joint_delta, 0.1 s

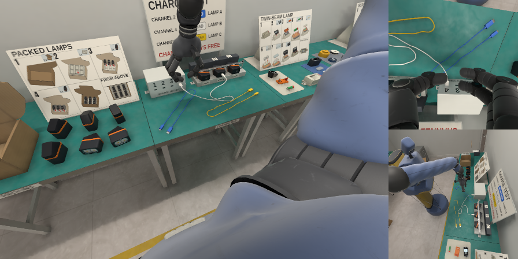R joints -28 132 34 126 -60 21 76, 635 -344 158, 15 4 -99, 16 99 6, 22, tips 0 -23 158, 15 22 160, -15 22 160. Torso joints 507. Base. Camera 118 -50 518, 53 -35 -77, -56 -83 0

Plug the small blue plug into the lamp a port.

R492505500510525504381501i500500500m500500500 B500500500
